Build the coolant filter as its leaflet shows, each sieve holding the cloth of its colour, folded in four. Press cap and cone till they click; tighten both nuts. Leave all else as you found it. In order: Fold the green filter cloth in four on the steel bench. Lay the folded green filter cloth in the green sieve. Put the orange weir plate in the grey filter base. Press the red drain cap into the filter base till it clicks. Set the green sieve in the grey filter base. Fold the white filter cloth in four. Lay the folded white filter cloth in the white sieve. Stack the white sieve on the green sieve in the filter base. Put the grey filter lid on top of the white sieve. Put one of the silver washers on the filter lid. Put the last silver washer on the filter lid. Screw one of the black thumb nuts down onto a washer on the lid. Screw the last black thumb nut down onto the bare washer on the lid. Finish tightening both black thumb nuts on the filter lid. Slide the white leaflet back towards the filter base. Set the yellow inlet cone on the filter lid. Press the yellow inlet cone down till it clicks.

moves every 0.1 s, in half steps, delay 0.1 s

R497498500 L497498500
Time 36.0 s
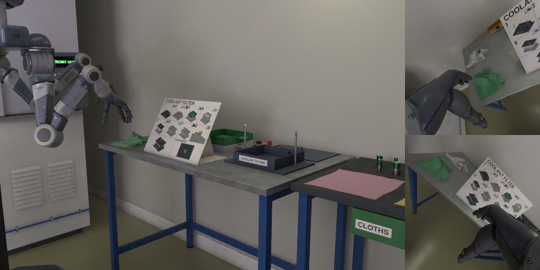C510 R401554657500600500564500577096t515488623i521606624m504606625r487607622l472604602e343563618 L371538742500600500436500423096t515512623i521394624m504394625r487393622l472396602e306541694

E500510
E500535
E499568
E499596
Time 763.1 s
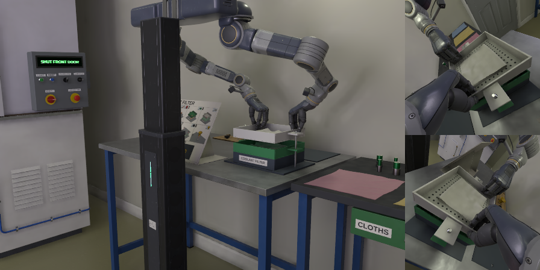C510 R597565639498600497431501572000t514540623i520552625m503553625r487553622l472552609e586488560 L561565677497600497433500574000t515462624i521449626m501449626r488449622l472451609e490491748

hold
hold
Lm496509495
R498500499 L497500500
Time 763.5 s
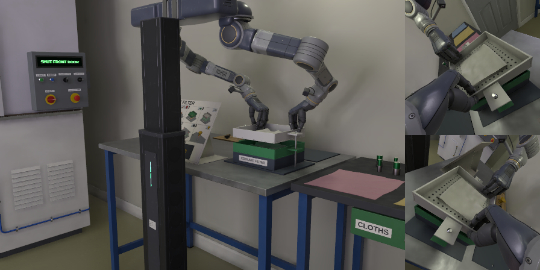C510 R597565639498600497431500572000t515540623i521553625m503553625r487553622l472552609e586488560 L561565677497600497433500574000t515462624i521449626m509449626r488449622l472451609e490491748

R498504499 L497504500
R497506500 L496506502t505459476i498522488m501511494l503506497
R497506500 L498508503
R497506500 L499508502
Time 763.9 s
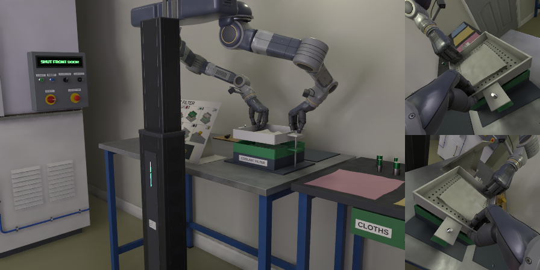C510 R597566639498600497431500572000t515540623i521553625m503553625r487553622l472552609e585489560 L561566677497600497433500574000t515462624i521449626m503449626r488449622l472451609e490492748

R497508500 L497508500
R498510499 L496510502i497521489r500505498
R498512499i498484492 L497512500
R499512502 L499514502
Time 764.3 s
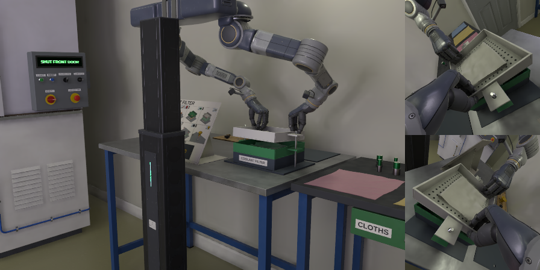C510 R597568639497600497431500572000t515540623i522553625m503553625r487553622l471552609e586490561 L561568677497600497433501574000t515462624i522449625m504449626r487449622l471450609e490493748

R497510500 L499510502
R496506499t505540475i495487494m501492496l503494498 L496506502e501500498
R496506499 L494506501e501500498
R498504499 L496504502e501502498
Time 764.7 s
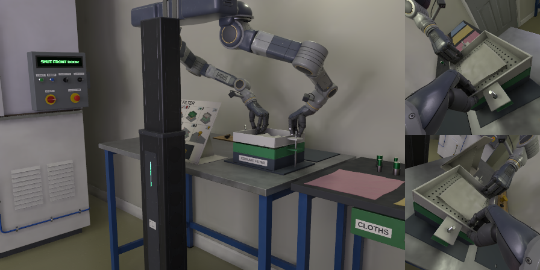C510 R597570639498600497431500572000t515540623i524553625m503553625r487552622l472551609e585491561 L561571677497600497433500574000t515462624i522449625m504449626r487449622l472451609e490494747

Ri497484492
hold
R499500502499504502500
hold
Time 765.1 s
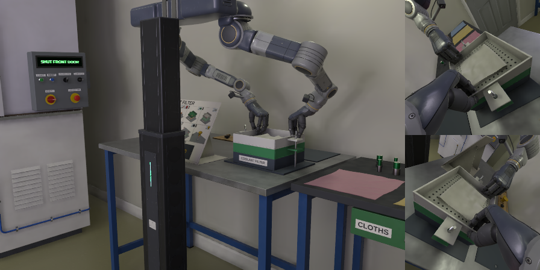C510 R597571639498600497431500572000t515540623i522553625m503553625r487552622l472551609e585492561 L561571677498600497433500574000t515462624i522449625m504449626r487449622l472451609e490494747

hold
R498502499500500500500t502522490i499492496m501496498r501496498l501498499 L497502500499500502500t502477491i498511496m501505498r501503499l502503499
Rt501500500i500499500m500499500r500499500l500499500 Lt501500500i500501500m500501500r500501500l501500500
Rt500498500i500501500m500502500r500502500l500502500 Lt500501500i500499500m500498500r500498500l500498500
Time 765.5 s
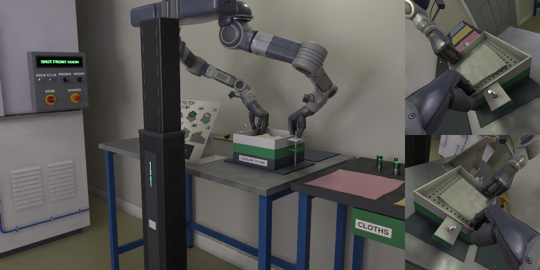C510 R597571639498600498430501571000t515540623i522553625m504553625r488552622l472551609e585492562 L561571677497600498434500575000t515463624i521449626m504449626r487449622l472451609e490495747

Rt500497500i500503500m500503500r500503500l500502500 L496502502t500502500i501495501m500497500r500497500l499497500
R498500499t500497500i500504500m500504500r500504500l500504500 Lt500503500i500495500m500496500r500495500l499496500
Rt500493500i500508500m500509500r500512501l499512500 Lt500507500i500491499m500490499r499490500l499490500
Rt500493500i499509500m500509500r500510500l500517500 Lt500508500i500488500m500488499r500487500l500486500
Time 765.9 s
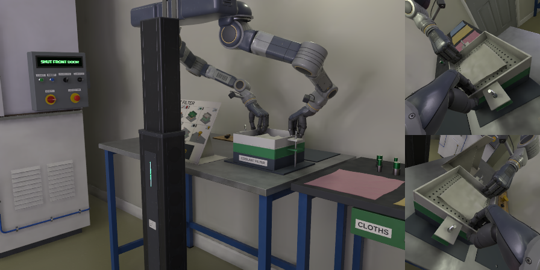C510 R598571639498600497431501572006t515536624i522557625m503557625r487556622l472555609e585492562 L561572678497600497433500574006t515466624i522445626m504445626r487445622l472447609e490495747

Rl500510500 Lt500504500i500492499m500491499r501491499
Rl501504500 Lm500496500l500492500
Ll501497500
Rt500499501 Li499500500
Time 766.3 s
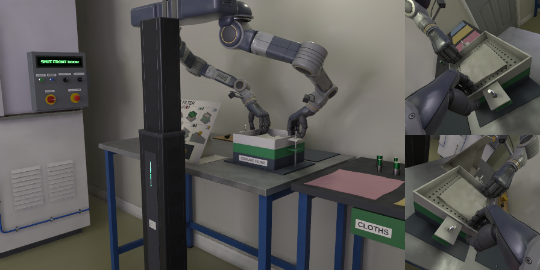C510 R598571639498600497431500572020t515530624i521565625m503565625r487565622l473567609e585492562 L561572678497600497433500574021t515471624i522436625m504435625r487435621l472433609e490495747

hold
hold
R497480500e506484499 L497480500
R497460500e507474495 L497460500
R497452500e505474494 L496452499
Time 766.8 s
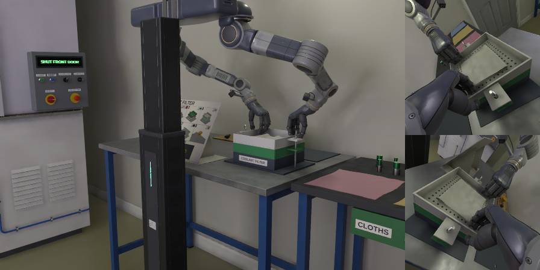C510 R598568639498600497431500572021t515529625i521565625m503565625r487565622l473567609e586491561 L561569678497600497433500574021t515471624i521436625m504435625r488435621l473433609e490494747

R497454500e504476495 L497454500
R505454507e511478506 L507454508
R513454515e516478512 L515454514
R518454522 L518454519
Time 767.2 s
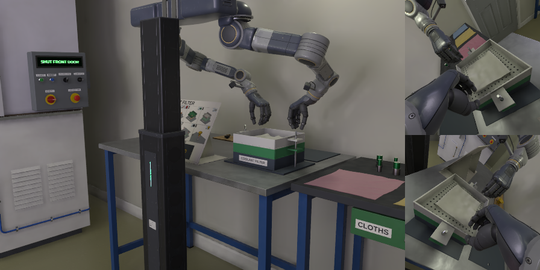C510 R599557640498600497431500572021t515529625i521565625m503565625r487565622l473567609e587484561 L563557679497600497433500574021t515471624i521436625m504435625r488435621l473433609e490487749

R518456519 L516456518
R509472512 L509474512
L500490503
L496498499
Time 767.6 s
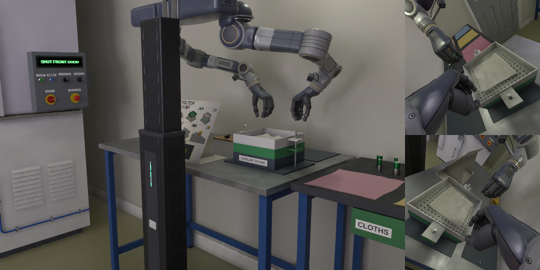C510 R602551643498600497431500572021t515529625i521565625m503565625r487565622l473567609e589481563 L565552682497600497433500574021t515471624i521436625m504435625r488435621l473433609e490485750

hold
hold
hold
L499500502
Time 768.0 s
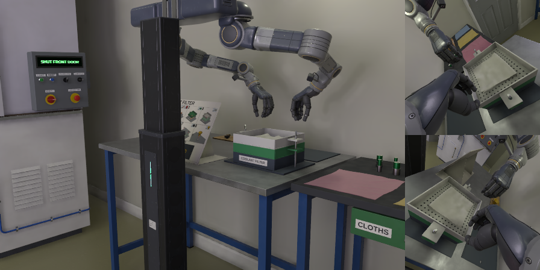C510 R602551643498600497431500572021t515529625i521565625m503565625r487565622l473567609e589481563 L565551682497600497433500574021t515471624i521436625m504435625r488435621l473433609e490485750

L499500502
L497500500
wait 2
Rt500499500i500502501
Rt500491502i500512503m501507502r500495497l500499499
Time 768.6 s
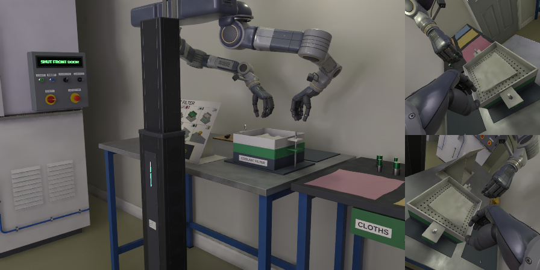C510 R602551643498600497431500572021t515529625i521565625m503565625r487565622l473567609e589481563 L565552682497600497433500574021t515471624i521436625m504435625r488435621l473433609e490485750

Rt500476502i501523503m501520503r501482485l503487494
Rt500465499i502533499m502532501r502474465l506475480
Rt500468496i502526497m502532498r503480455l506473462
Ri501518496m502523497r501494465l503486461
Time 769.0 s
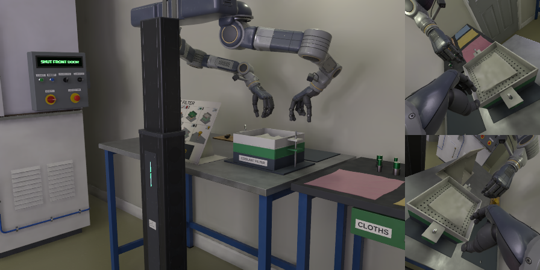C510 R602551643498600497431500572075t515502626i523593627m505589628r489542597l477547597e589481563 L566552682497600497433500574021t515471624i521436625m504435625r488435621l473433609e490485750

Ri501508498r500501479l500498473
Rr500500494l500500489
Rr500499497l501500498
Rr500500498l500500498
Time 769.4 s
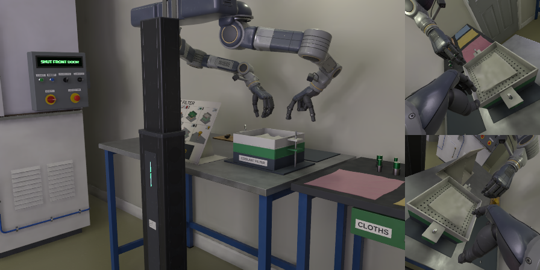C510 R602551643498600497431500572096t515488623i524606624m506606625r490540567l479539562e589481563 L566552682497600497433500574021t515471624i521436625m504435625r488435621l473433609e490485750

Rr500500498l500501497
Rr500501499l500500498
Rr500501499l500500499
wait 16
R502500520500516500500t500512502i500492501m500494500 L488496509
R508500539500532500500t500519502i500486501m500488500 L482492516
R508500545501536498500i500486500m500488500e507498511 L478490521e477492513
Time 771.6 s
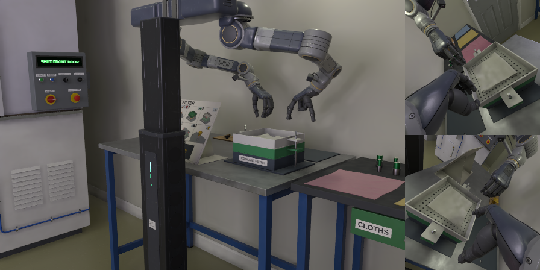C510 R603551645497600497434500575096t515490623i524604625m506605625r490540566l478539560e589482563 L565551683497600497433500574021t515471624i521436625m504435625r488435621l473433609e489485750

R510500546501536498500t500513500i500489500m500488500 L477492520e479490511
R510500546501536498500t500505500i500489500m500488500 L478492518
R510500543500536497500t500506500i500494500m500488500 L481490518
R510502543501536496500i500495500m500495500 L481490518
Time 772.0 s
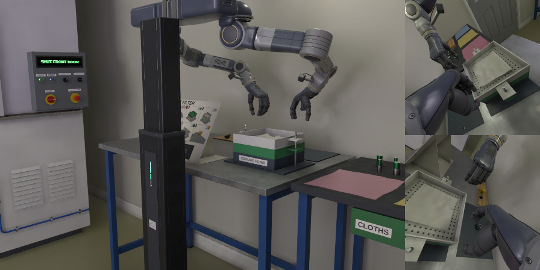C510 R605552655497600498458500591064t515509624i524587625m506589625r490540566l478539560e591481565 L561550687497600497433500574021t515471624i521436625m504435625r488435621l473433609e484483753

R510502543502536497500t500501500i500499500m500501500 L478492518
R510500543501536498500t501510499i500494500m500497499r500500499l501500498e517478524 L480492520
R510500543500536497500t500501500i500499500m500498500r500499500l501500500 L480492520
R510500546500536497500t501510499i499495499m500494499r500500499l500500499 L480492520
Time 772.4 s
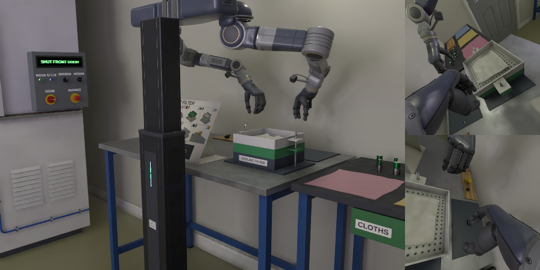C510 R608552664498600499484501599055t515513624i524581625m506584625r490540566l478539560e594478569 L557548691497600497433500574021t515471624i521436625m504435625r488435621l473433609e478483755

R510500546501536498500t500496500i500502500m500500501r500500501l500500501 L480492520
R510500543501536498500e525454553 L480490520
R510504543501536498500e525450563 L481490518e477490507
R508522542501536498500e521474564 L480494520
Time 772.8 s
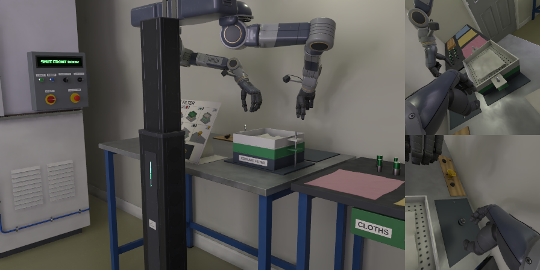C510 R612553676499600499515501599052t515514624i524581625m506581626r490540566l479539560e600467582 L553546696497600497433500574021t515471624i521436625m504435625r488435621l473433609e471482757

R505540539501534498500 L480498522
R504550536501532498500 L480498522
R506550535501532498500 L482496524
R506550535500534500500 L482496524
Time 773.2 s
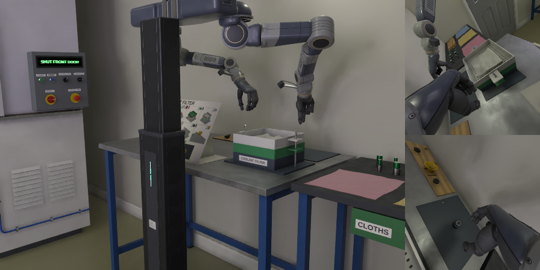C510 R613561684500600500536500593054t515513624i524581625m506582626r490540566l479539560e603471591 L549545701497600497433500574021t515471624i521436625m504435625r488435621l473433609e467482757

R507550536500534500500 L483496522
R507552536501532498500 L482496524
R506552535501532498500e484570546 L482498524
R504550536500532497500e482560555 L480498522
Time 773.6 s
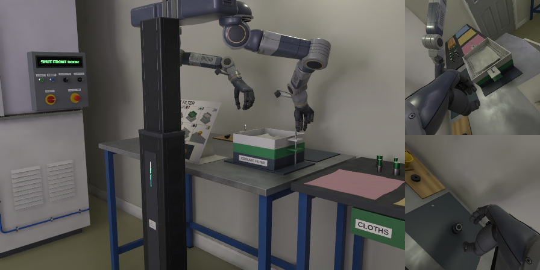C510 R615572692499600500557500582054t515513624i524581625m506582626r490540566l479539560e601489598 L546545706497600497433500574021t515471624i521436625m504435625r488435621l473433609e461482758

R506546535500530497500e481552556 L481498521
R502528520500520500500 L489498514
hold
hold
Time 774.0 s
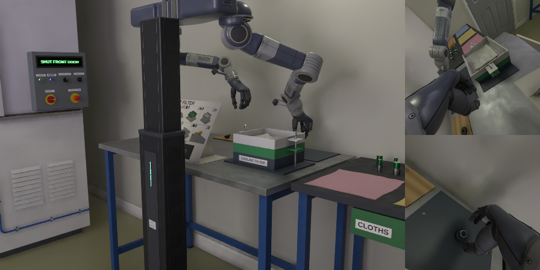C510 R616582699500600500573500569054t515513624i524581625m506582626r490540566l479539560e598499608 L542545711497600497433501574021t515471624i521436625m504435625r488435621l473433609e456483757

hold
R500500497
hold
L500498497
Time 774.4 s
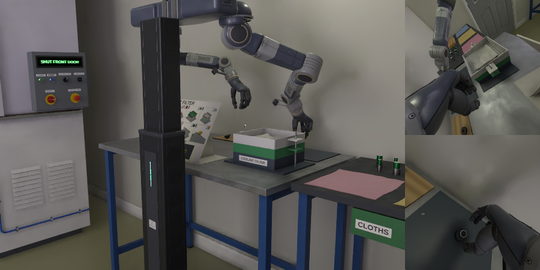C510 R617582699500600500573500568054t515513624i524581625m506582626r490540566l479539560e598499607 L543545711497600497433500574021t515471624i521436625m504435625r488435621l473433609e456483757

hold
hold
hold
R500516497
